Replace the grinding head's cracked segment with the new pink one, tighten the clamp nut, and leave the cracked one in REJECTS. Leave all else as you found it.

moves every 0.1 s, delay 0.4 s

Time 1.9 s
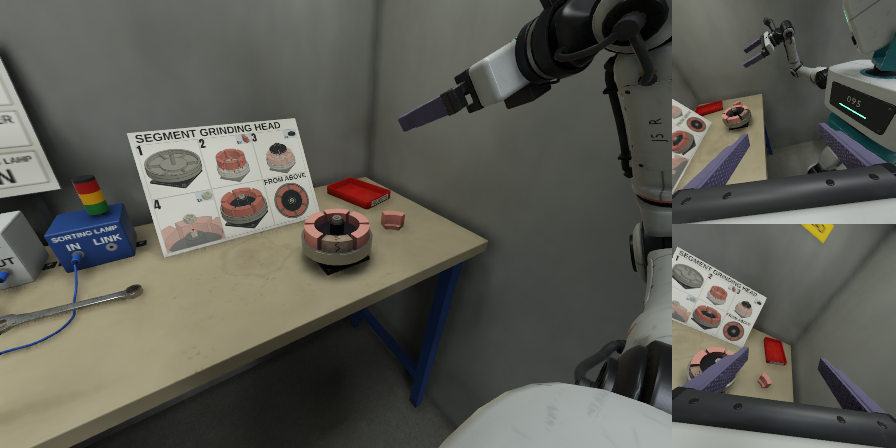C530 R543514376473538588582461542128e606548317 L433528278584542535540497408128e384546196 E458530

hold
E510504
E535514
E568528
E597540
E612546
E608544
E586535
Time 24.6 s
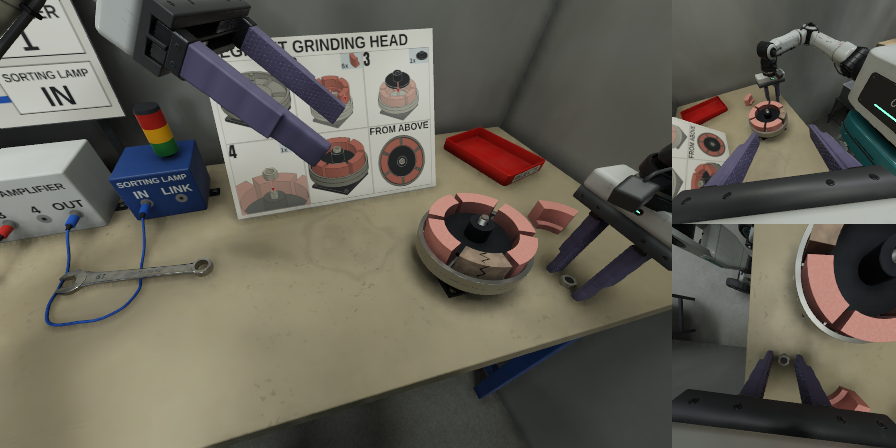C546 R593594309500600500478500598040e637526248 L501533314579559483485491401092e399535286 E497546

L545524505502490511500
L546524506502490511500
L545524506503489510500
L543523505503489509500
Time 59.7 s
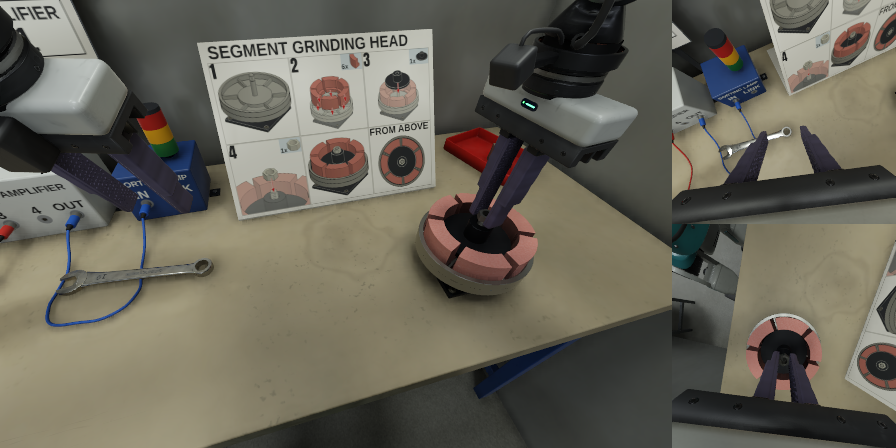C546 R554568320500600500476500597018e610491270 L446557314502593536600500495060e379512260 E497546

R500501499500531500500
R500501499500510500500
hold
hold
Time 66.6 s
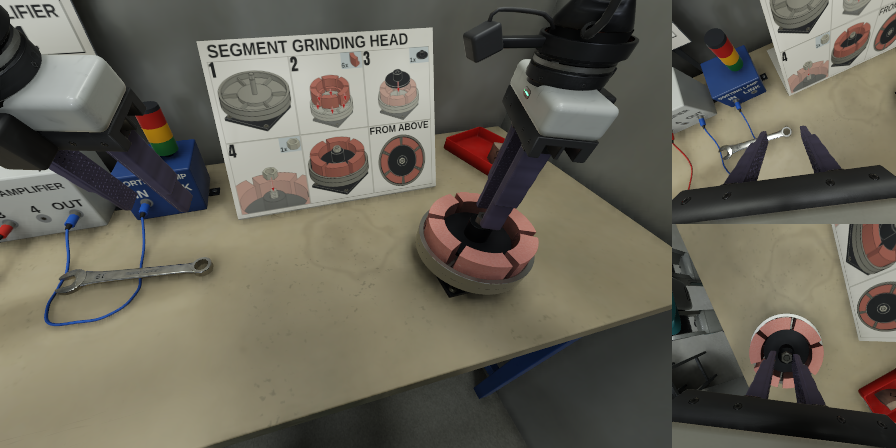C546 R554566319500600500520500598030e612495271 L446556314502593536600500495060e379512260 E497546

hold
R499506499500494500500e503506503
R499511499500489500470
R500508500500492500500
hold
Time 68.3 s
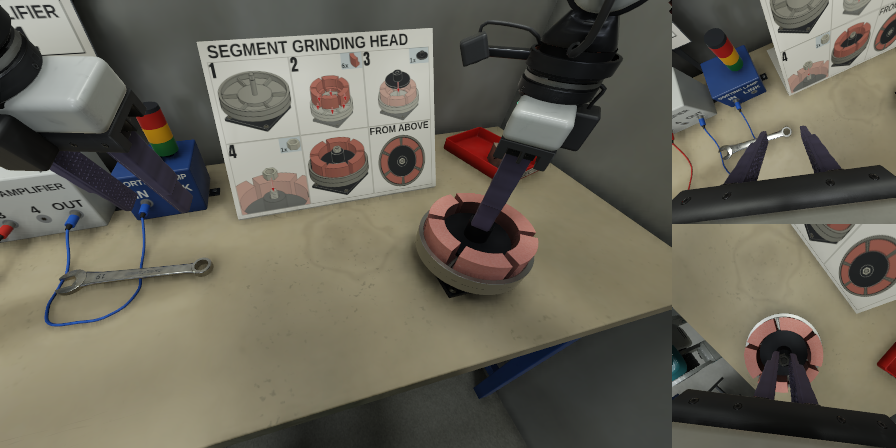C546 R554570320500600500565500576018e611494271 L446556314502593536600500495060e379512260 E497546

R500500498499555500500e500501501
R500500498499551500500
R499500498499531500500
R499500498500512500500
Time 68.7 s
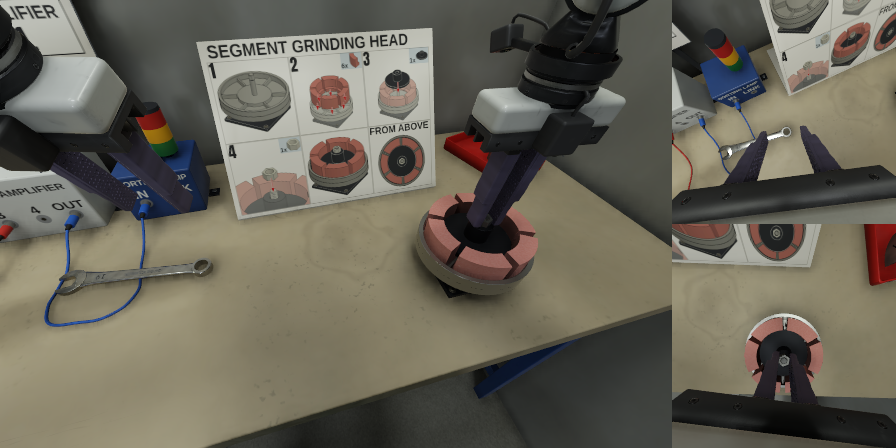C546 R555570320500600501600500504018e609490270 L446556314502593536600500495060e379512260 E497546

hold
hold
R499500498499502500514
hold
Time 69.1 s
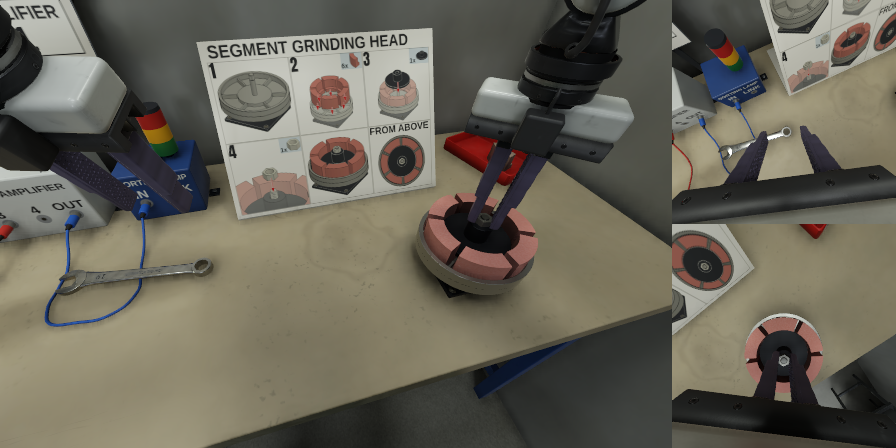C546 R555570320500600500586500449018e608489269 L446556314502593536600500495060e379512260 E497546

hold
R500500500
R500499501 L499502500499497500484
R501492500500500500500e502501499 L492509500496483498500
R502485500501499500528 L486518499493467496500
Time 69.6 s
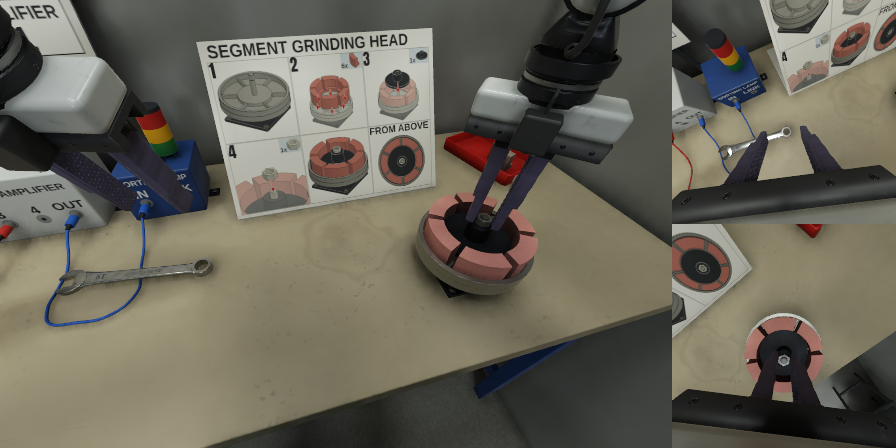C546 R555570320500600500585500448032e608489269 L446556314502593536600500495060e379512260 E497546

R506485501502498500500 L484522499492459496500
R513488501504497499500 L483522499493457497500
R527490502507494497500 L483522499495456499500e507499509
R538489503511491496500 L483522499496456501500e507498509
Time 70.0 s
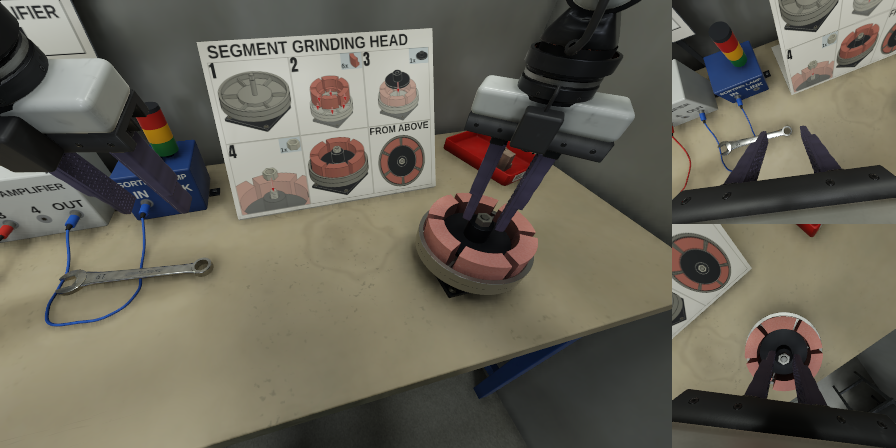C546 R555568320500600500585500447032e608489269 L445558314499594533600499507060e379512260 E497546

R545489504513490495500 L483521499498457503500
R547490504514489494500 L483522499499457505500
R547490504513489492500e532532469 L484521499501459506500
R544491504512491492500 L485518499502463506500
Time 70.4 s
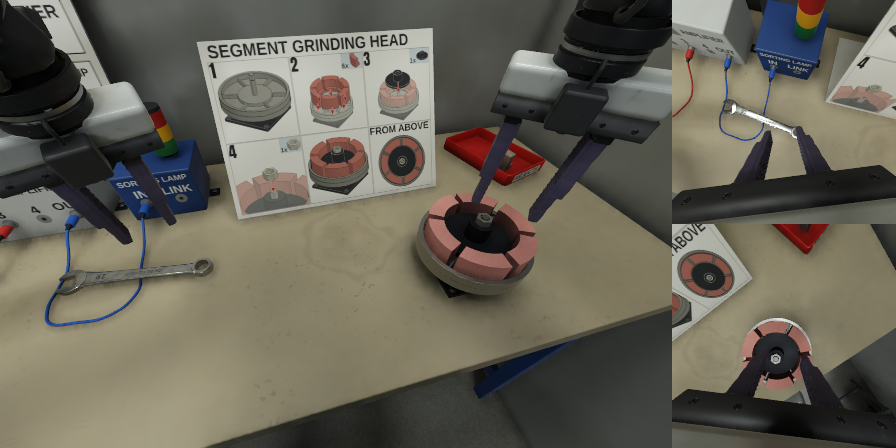C546 R561563320502600507588501452060e614489263 L438568313487598518575498566044e382512264 E497546

R527495502507495495500 L488515499502471505500
R509498501502498498500 L492510499501480505500e506496505
L495506500501490503500e506493503
L499501501501497501500
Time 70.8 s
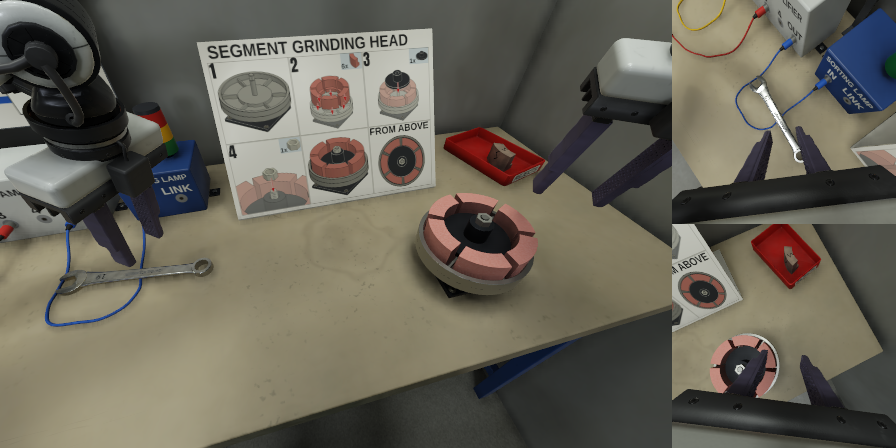C546 R579558322506596526594503466060e628501249 L431577313475597504526502596044e385513269 E497546

hold
hold
L500513500
L500525499
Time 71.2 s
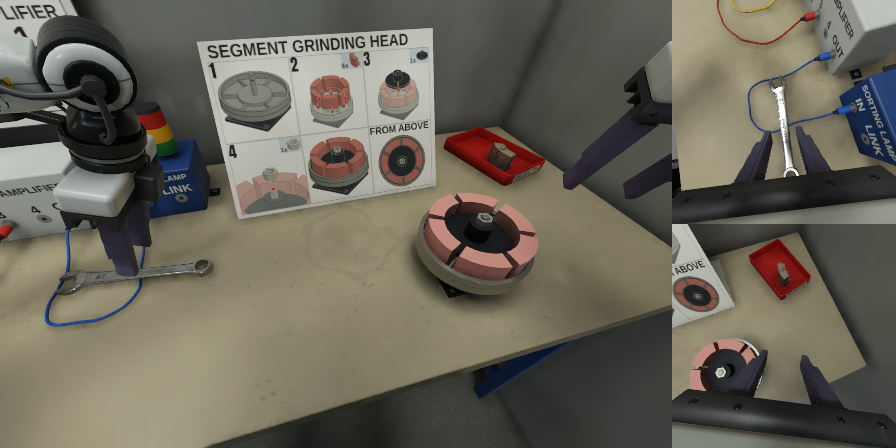C546 R589556323509593535596500473060e632507245 L426582313468594495486500599044e388513271 E497546

L500524499
L501517500
L500508500
L500502500
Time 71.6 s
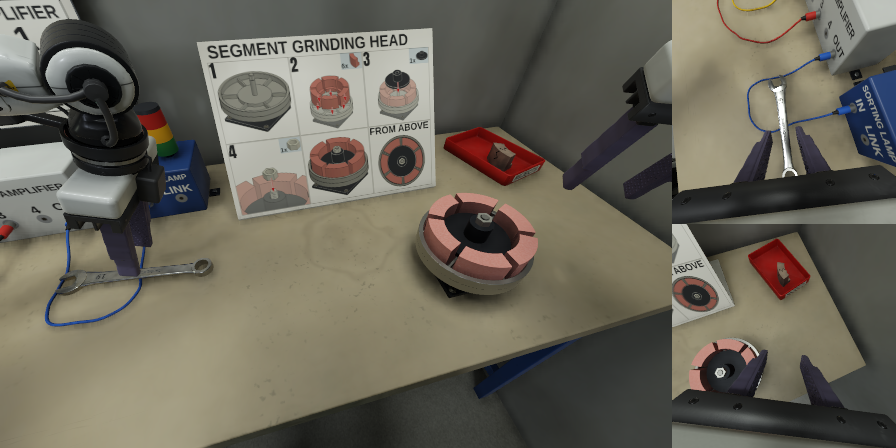C546 R589556323510593535596500473060e632506245 L426585313468595496486500599044e388513272 E497546

L500500500
L500500500500500500460
L500500500500500500460
L500500500500500500460
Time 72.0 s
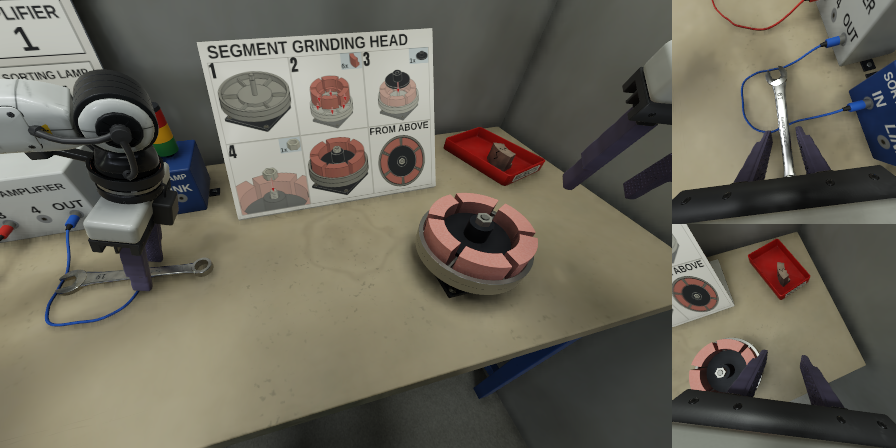C546 R589556323510593535596500473060e632506245 L426592313467594495486500599044e387517273 E497546

L500500500500500500467
hold
hold
hold
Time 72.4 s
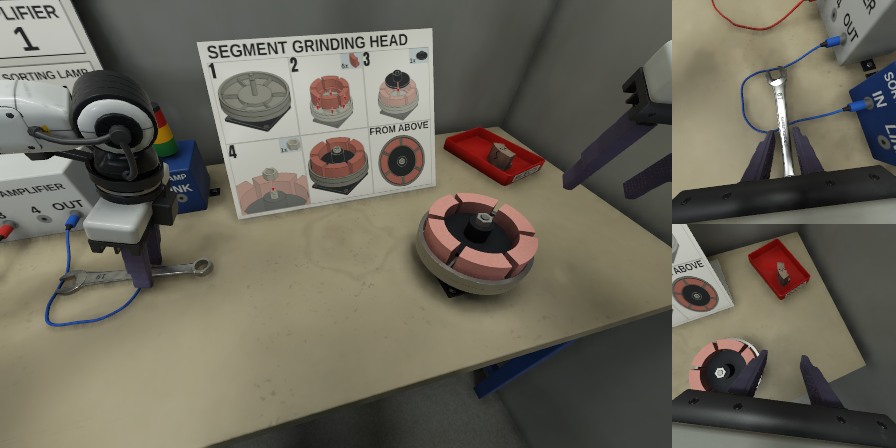C546 R589556323510593535596500473060e632506245 L426593313468594496486500599023e387517273 E497546

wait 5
L501490500
L502481500500502500500
L508481498500506500500
L516485496500511500500
L528487495500519500500
L538488492500526500500
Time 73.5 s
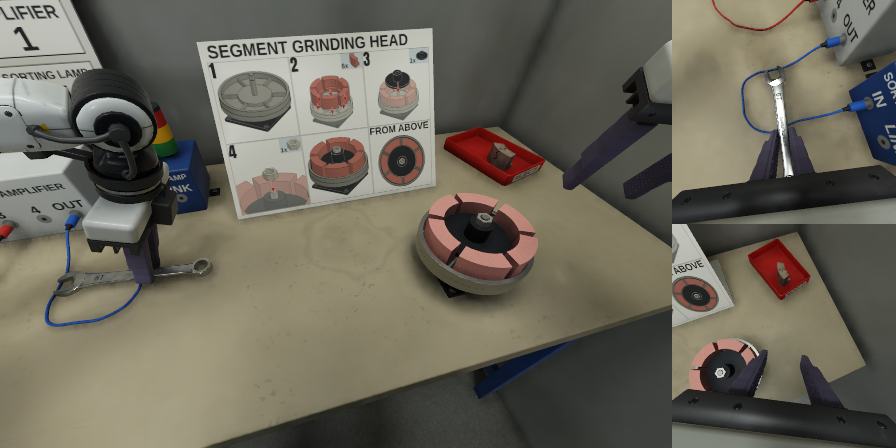C546 R589556323510593535596500473060e632506245 L426591313468594496486500599019e388516273 E497546

L542489491500528500500e520485511
L543490491499529500500e522486512
L542491492499529500500
L542491492500529500500
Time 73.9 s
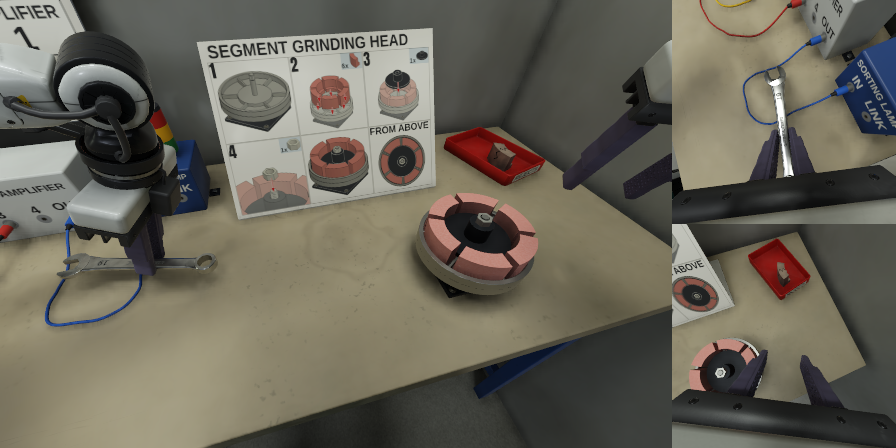C546 R589556323510593535596500473060e632506245 L434584311468595502504500600019e390513274 E497546

L542491491500529500500
L542491491500529500500
L542491492500529499500
L542490491500529499500
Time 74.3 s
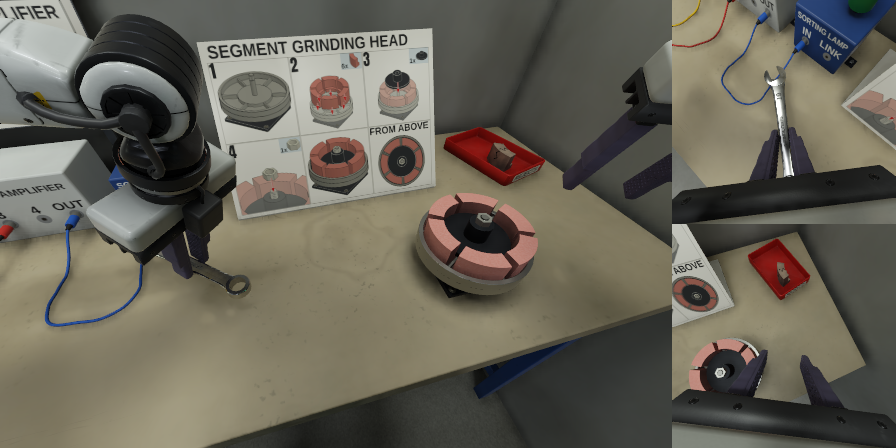C546 R589556323510593535596500473060e632506245 L452580307471595515547500588019e399507279 E497546

L542491491500529500500
L542491492500528500500
L542491492500528500500e522495506
L542491491500529499500e521497505
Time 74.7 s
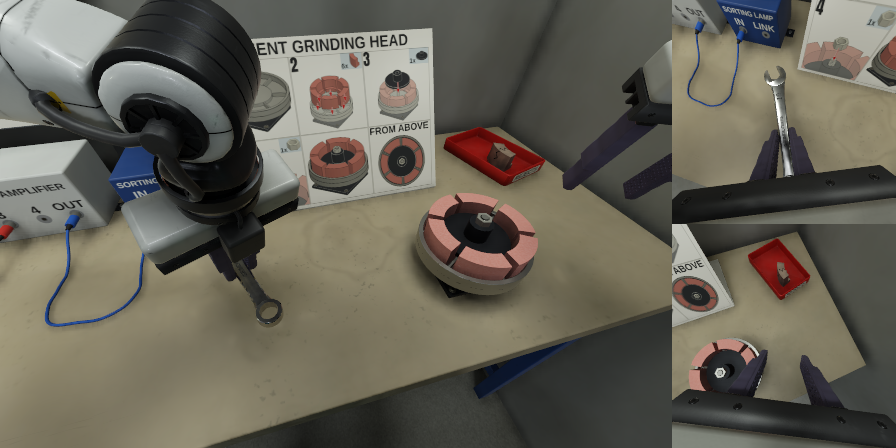C546 R589556323510593535596500473060e632506245 L471576304481594527581500558019e409504284 E497546

L542490491500529499500e520499505
L542491492500529500500
L542491492500529500500
L542491492500529499500
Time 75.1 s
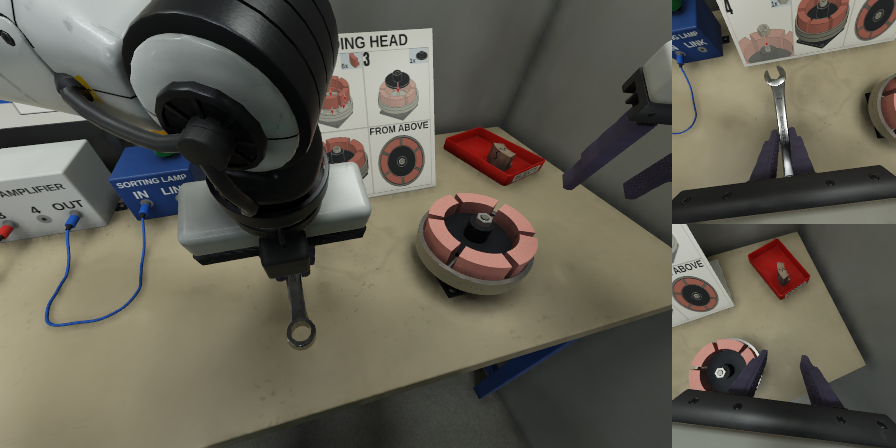C546 R589556323510593535596500473060e632506245 L490572300494595532598501517019e420502287 E497546

L540491492500528499500
L537492493501525499500
L529494494501520499500
L521497495500515499500
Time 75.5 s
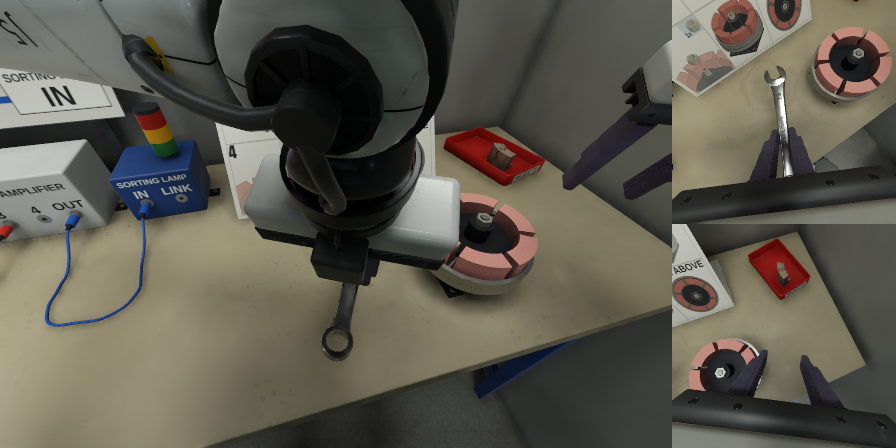C546 R589557323510593535596500473060e632506245 L509568296508595531596501472019e430503290 E497546

L513499497500509500500
L508502499500505500500
L505505499500503499500
L503507499500502499500
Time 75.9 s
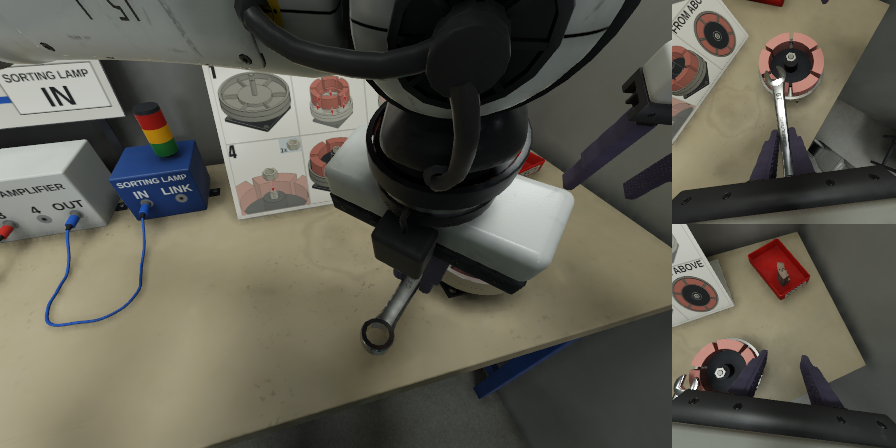C546 R589557323510593535596500473060e632506245 L525564293520595526579500438019e438505292 E497546

L501508500
L500507500
L500504500
hold
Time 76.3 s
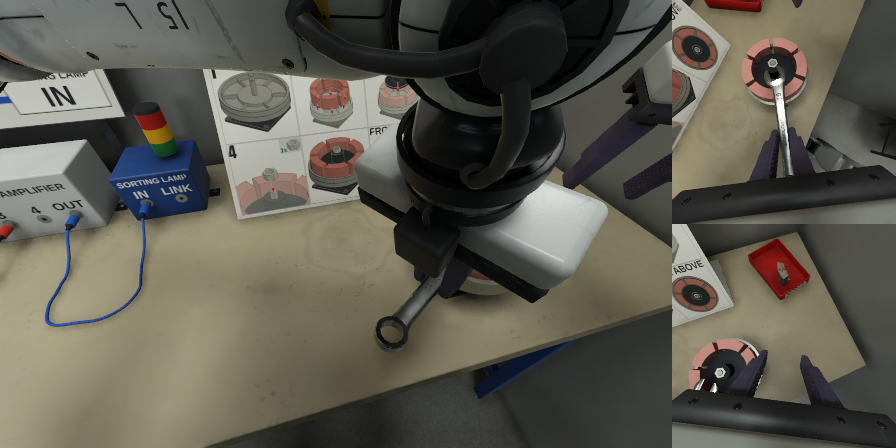C546 R589557323510593535596500473060e632506245 L529565292523595523572500431019e441507293 E497546

hold
hold
L503499501501499500500
L506499503501498500500
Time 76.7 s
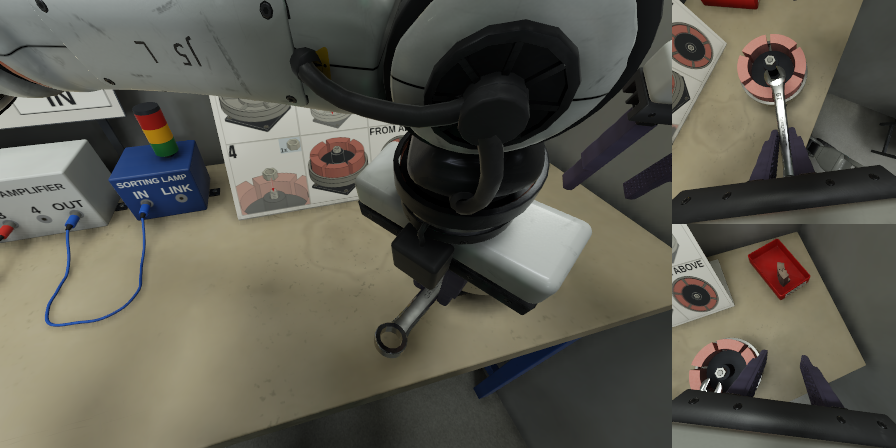C546 R589556323510593535596500473060e632506245 L530568292523595523571500430019e441508293 E497546

L506500504
L505500505
L505499507
L505499509
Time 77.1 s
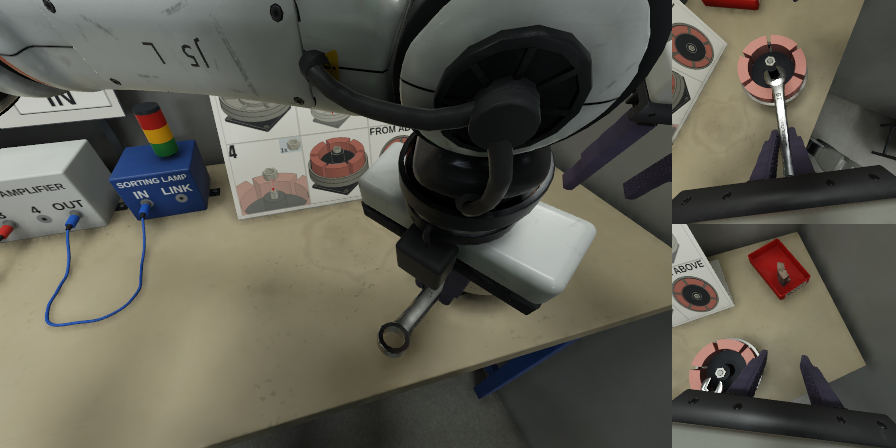C546 R589556323510593535596500473060e632506245 L531568292523594524572500431019e442508293 E497546

L507499513
R501502501500500500500 L509499517
L509498518503501497500
L499501509501505499500
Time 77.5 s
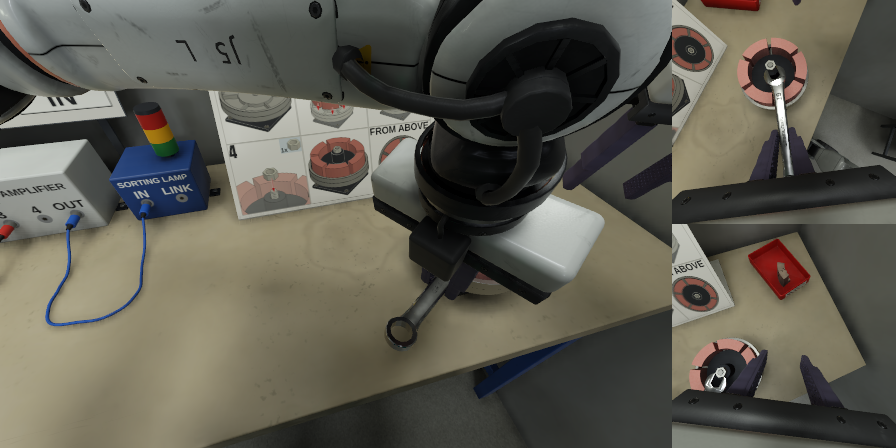C546 R589556323510593535596500473060e632506245 L532569294522595523572500431019e444508294 E497546

L492499509501511499500
L489499514500515500500
L487499517500517500500
L488499519501518500500
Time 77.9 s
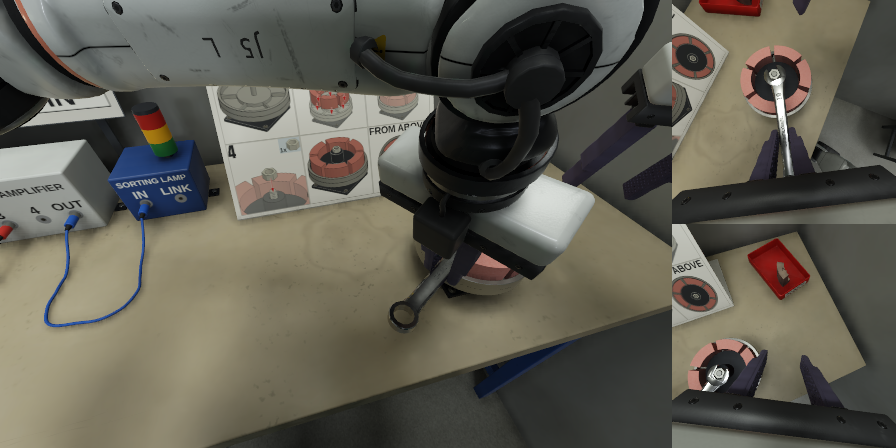C546 R588557323510593535596500473060e632507245 L534569298523595523571500429019e445509294 E497546

L489500520501517500500
L490500521501517500500
L492499522501517501500
L493499523502517501500
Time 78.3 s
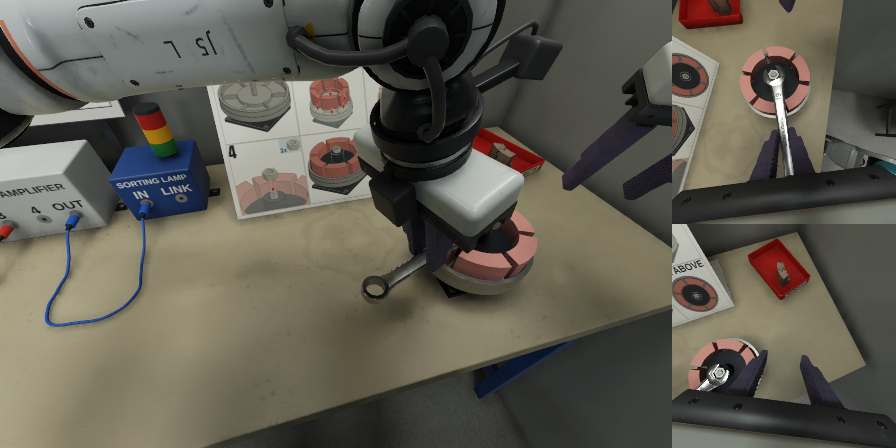C546 R588557323510593535596500473060e632507245 L530568304529594516551499414019e437514295 E497546

L495500524502517500500
L496500525502517500500
L498499525502517500500
L500499526503517500500
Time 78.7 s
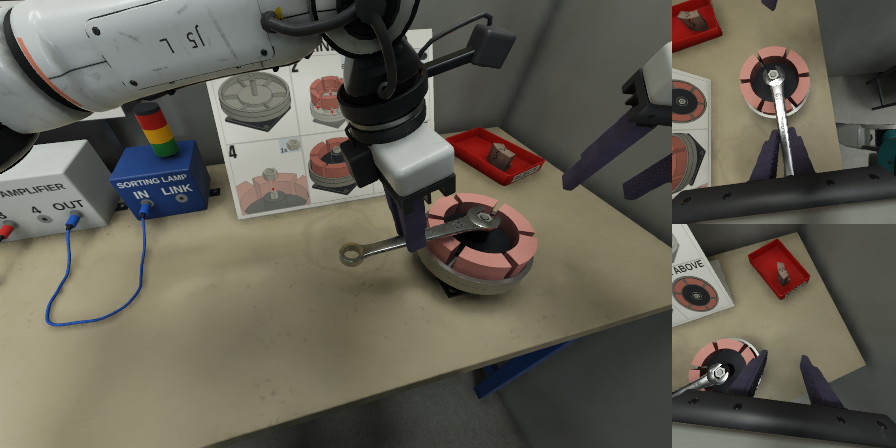C545 R589557323510593535596500473060e632507245 L526568311532595507526498403019e432519297 E497546

L502499526503516500500
L503499526503516499500
L504500523503513499500
L504500519503509499500
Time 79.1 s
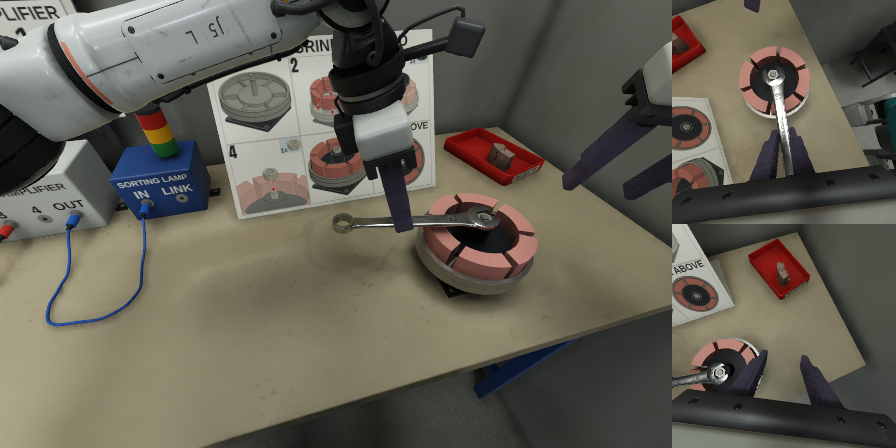C545 R589557323510593535596500473060e632507245 L525569320532595497498498400019e434523298 E497546

L504499516503506499500
L504499514503504499500
hold
hold
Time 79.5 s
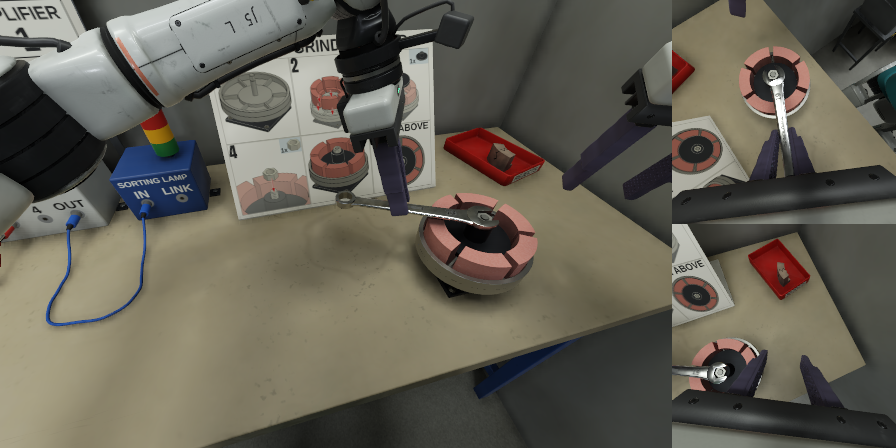C545 R589556323510593535596500473060e632507245 L526569327531594489474497403019e442525298 E497546

hold
L501499505503497499500
L500499502503496499500
L500500498502495499500
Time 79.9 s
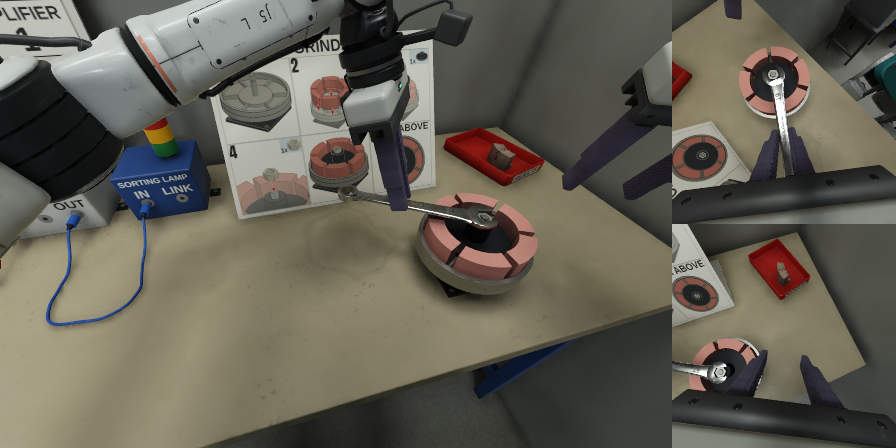C545 R589556323510593535596500473060e632507245 L526569329530595487468497405019e445525298 E497546

L498500496501495499500
L491499497
L484499499500498500500
L481499500
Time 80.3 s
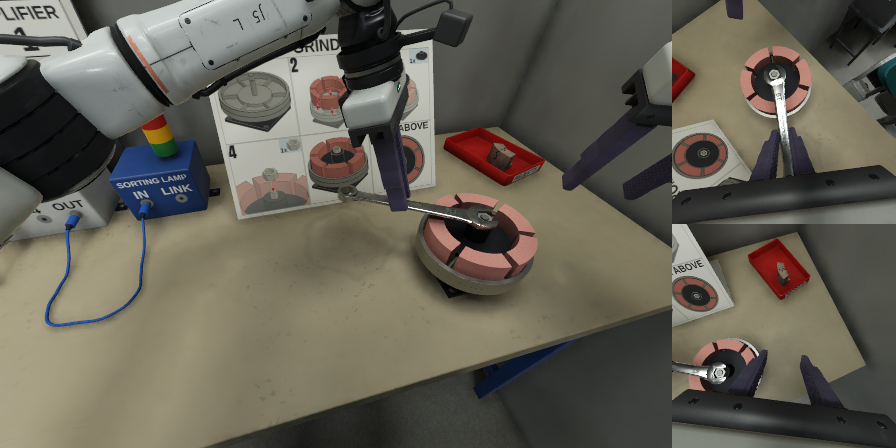C546 R589557323510593535596500473060e632507245 L526568328531595489470499405019e443524298 E497546

L482499499500498500500
L488499490500493500500
L495499481500487500500
L498499477499484500500
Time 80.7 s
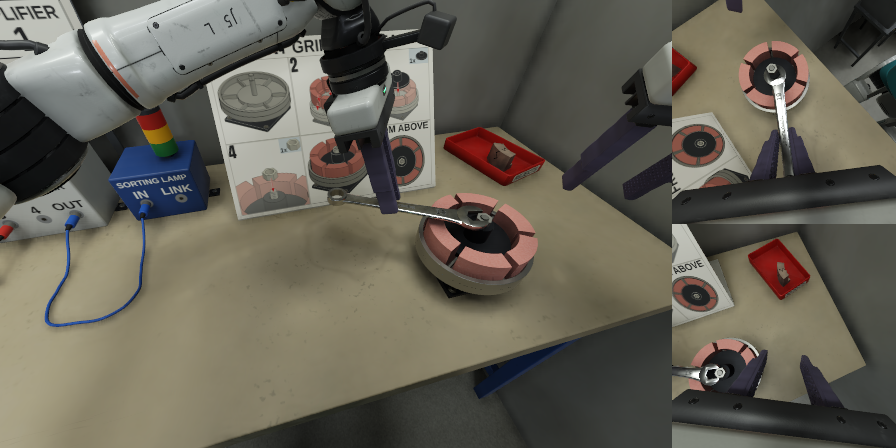C546 R589557323510593535596500473060e632507245 L521569327532594492474500403019e437525298 E497546

L500500477499483500500
L502500478499483500500
L503499478499484500500
L504499478499484500500
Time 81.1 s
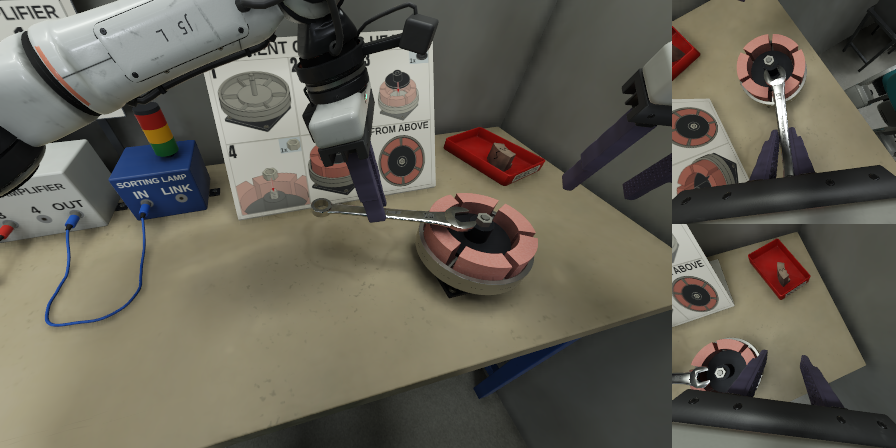C546 R589557323510593535596500473060e632507245 L517568322533594497489501401019e429525297 E497546

L505500479500483500500
L507499479500483500500
L508499479499484499500
L510499480499484499500
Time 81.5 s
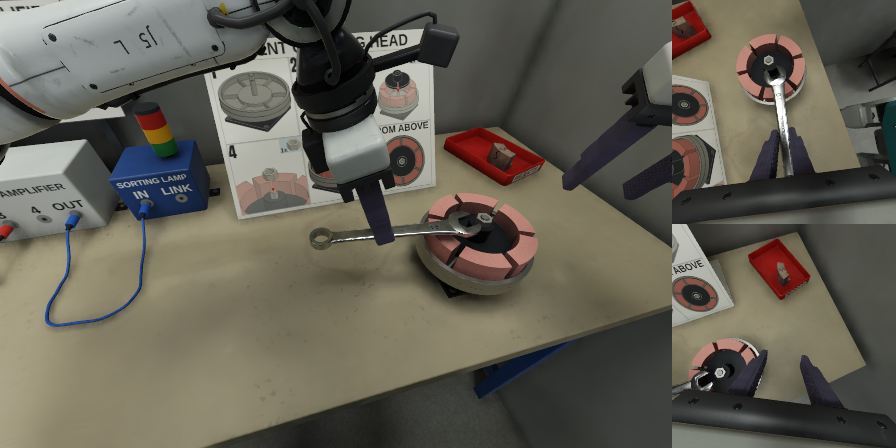C546 R589557323510593535596500473060e632507245 L518568312532595505515500401019e424522296 E497546

L511500481499483500500
L512500482500483500500
L513500482500484500500e522483497
L515499483500484500500e525482496
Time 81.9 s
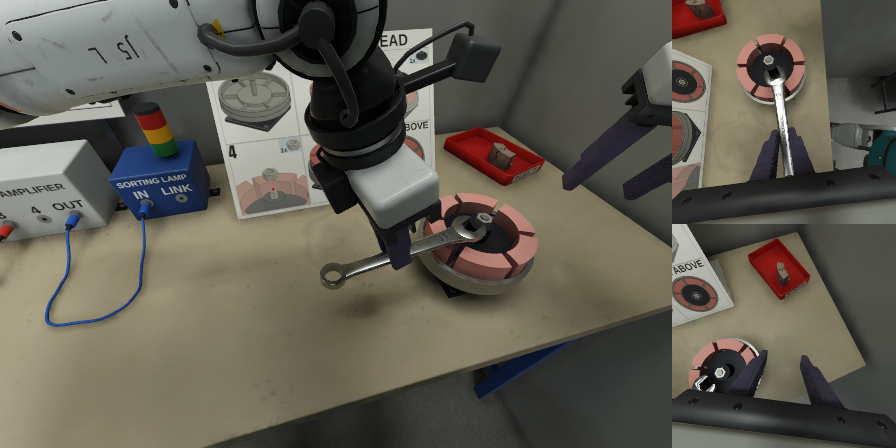C546 R589557323510593535596500473060e632507245 L521568302530594513540500408019e426518295 E497546

L515499485500484499500
L509499492500490499500
hold
hold
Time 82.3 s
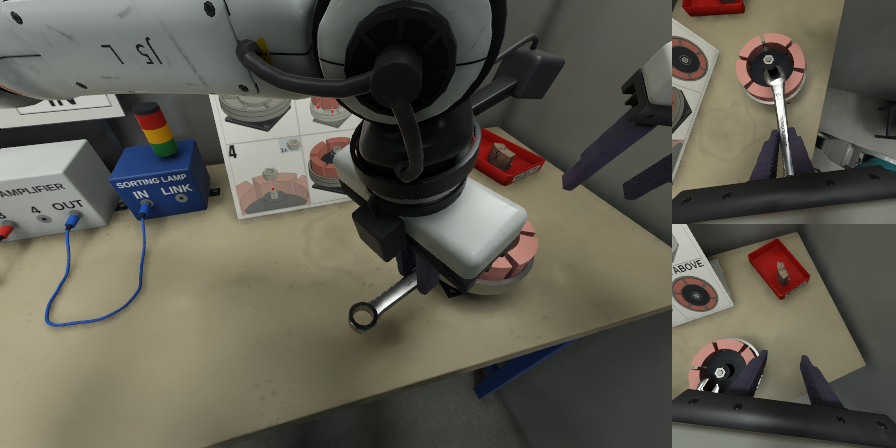C546 R589557323510593535596500473060e632506245 L527568294525595520562500421019e434511294 E497546

L503500502500499500500
L506500504500498500500
L506500506
L505499507
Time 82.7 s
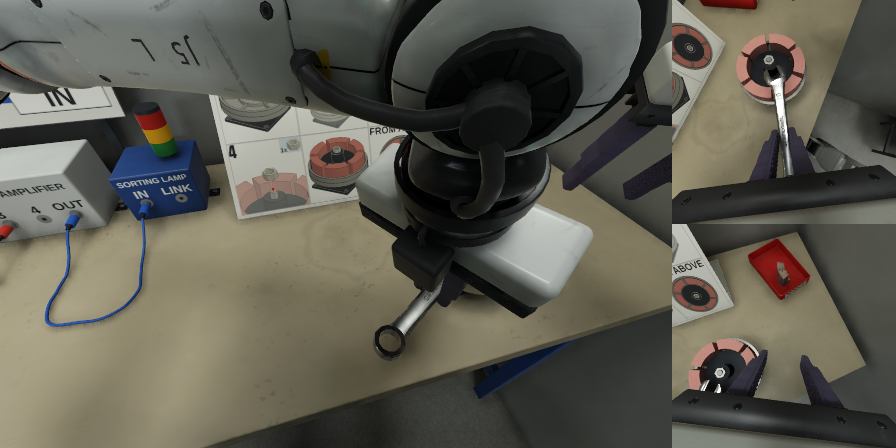C546 R589557323510593535596500473060e632506245 L530568291523595523571500429019e441507293 E497546

L505499508
L505500509501499500500
L505500509
L504499509
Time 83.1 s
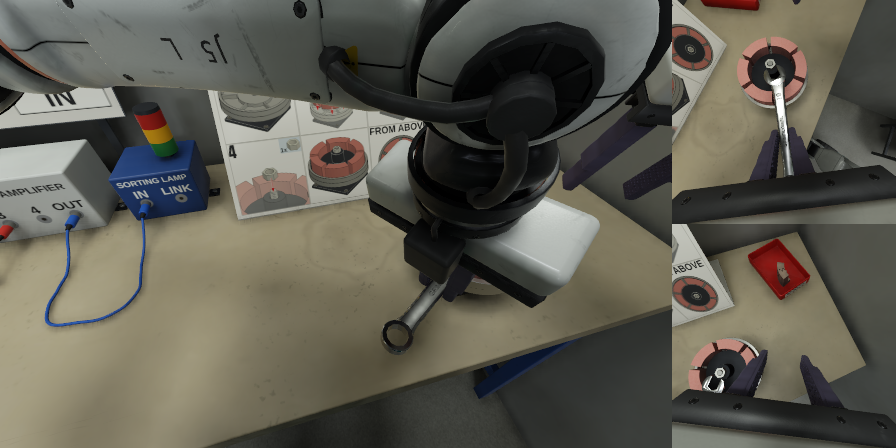C546 R589557323510593535596500473060e632507245 L532569293523595523572500431019e443507293 E497546

L502499509501502499500
L497500508501505500500
L490499512500510500500
L485499518500515500500
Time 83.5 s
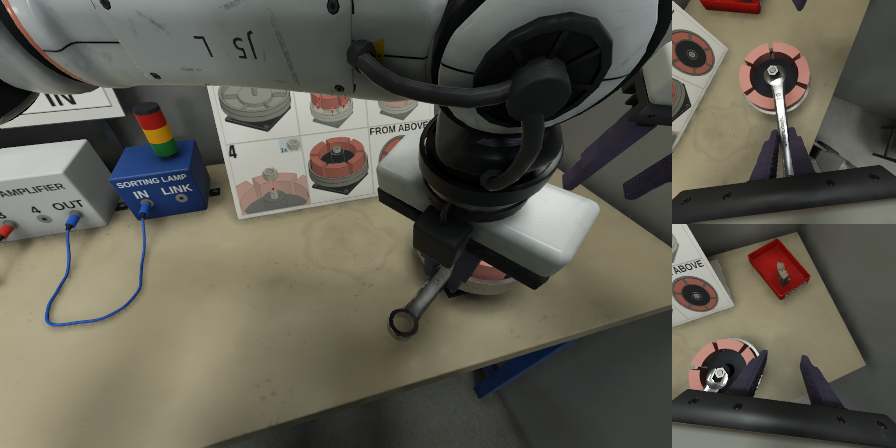C546 R589557323510593535596500473060e632507245 L534569297522595523572500431019e445508294 E497546

L482500524502517501500
L483499526502517501500
L485499527502517501500
L487499529503516501500
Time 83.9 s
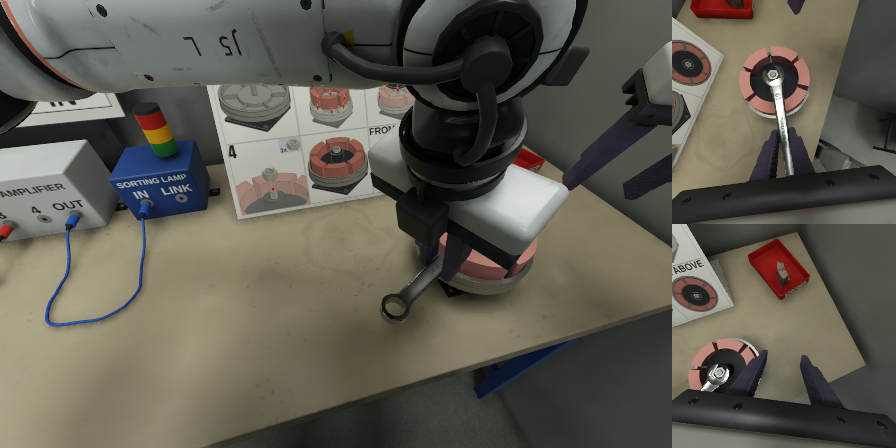C545 R588557323510593535596500473060e632507245 L532569300526595520563498423019e441510295 E497546

L488499530504516501500
L490499532504516501500
L492499533504516501500
L494499534505516501500
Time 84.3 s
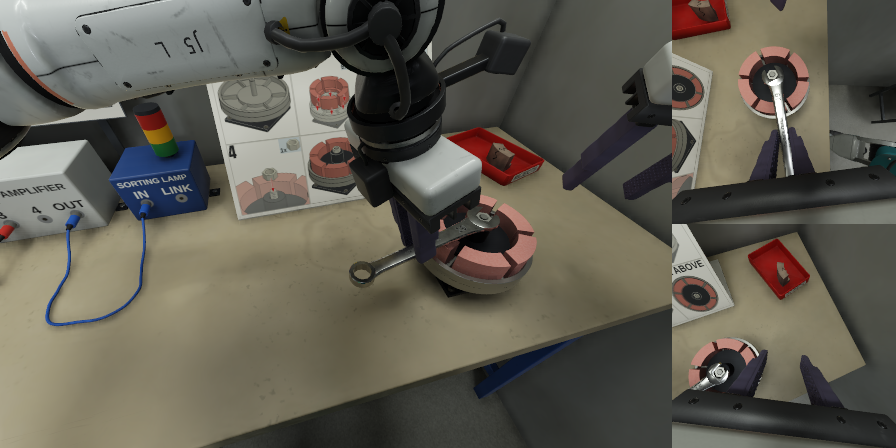C545 R588557323510593535596500473060e632507245 L528569307532594510539497408019e433517296 E497546

L496499535505516501500
L498499535505515500500
L500499532505512499500
L501498529506508499500
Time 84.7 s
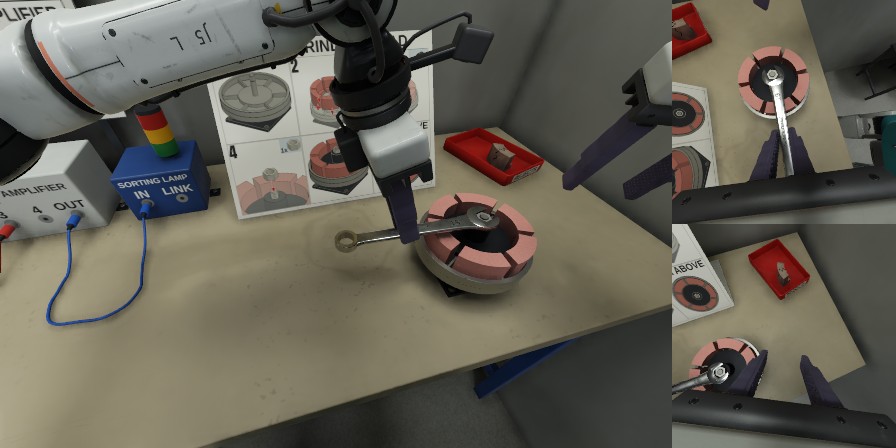C545 R589556323510593535596500473060e632507245 L526569315533594500512496401019e432522297 E497546

L502498526506505499500
L502498523506503499500
L502498521
hold
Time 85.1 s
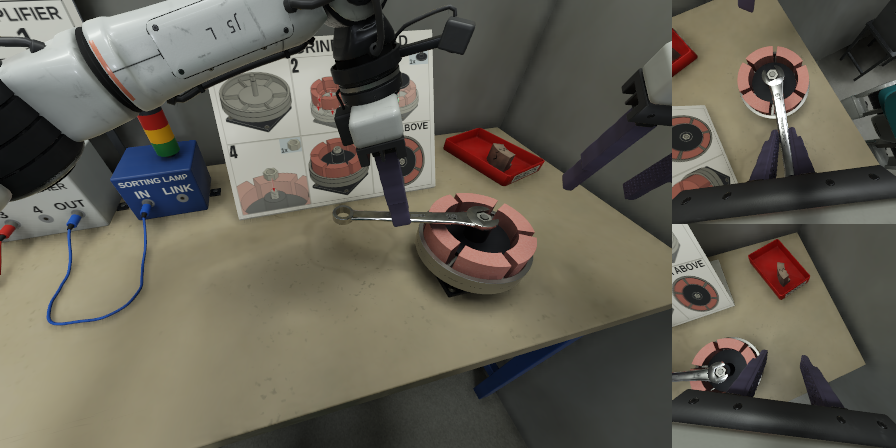C545 R589556323510593535596500473060e632507245 L525569322532594492489495401019e437524298 E497546

hold
L502499520506499498500
L503499521506501498500
hold
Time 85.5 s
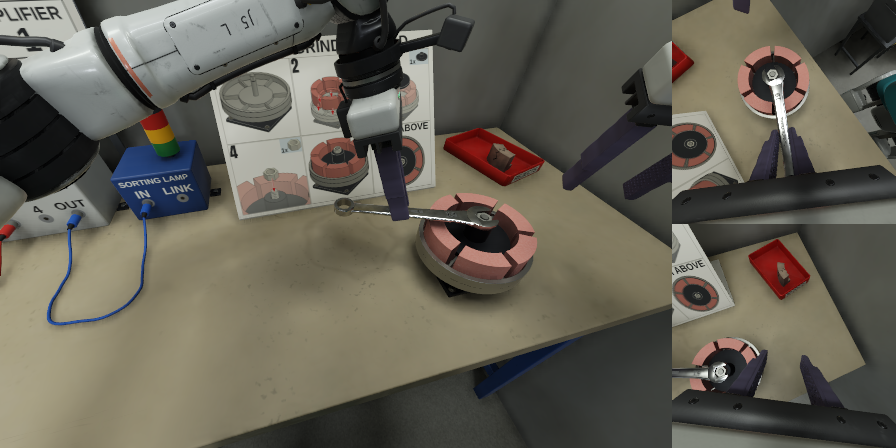C545 R589556323510593535596500473060e632507246 L526569324531595490482495402019e440524299 E497546

hold
L501499513506496498500
L500499506506494498500
L500499500505493498500
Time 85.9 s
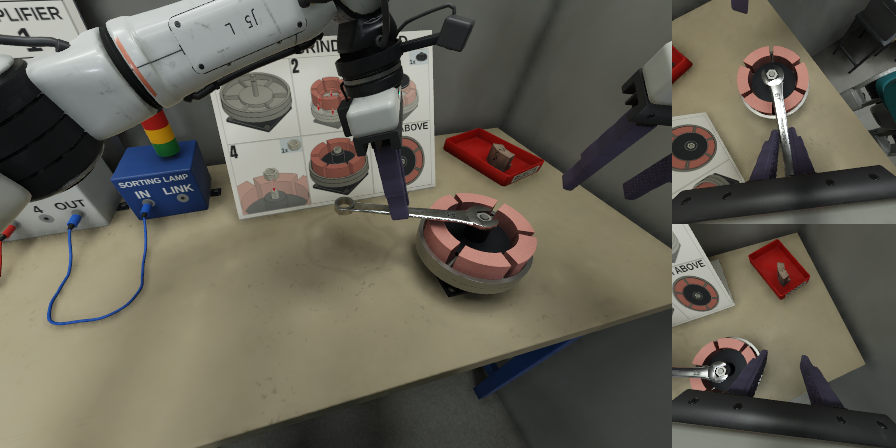C545 R589556323510593535596500473060e632507246 L526569325530595489480495402019e441524299 E497546

L498499496503494499500
L492499495501495500500
L485498496
L481498498
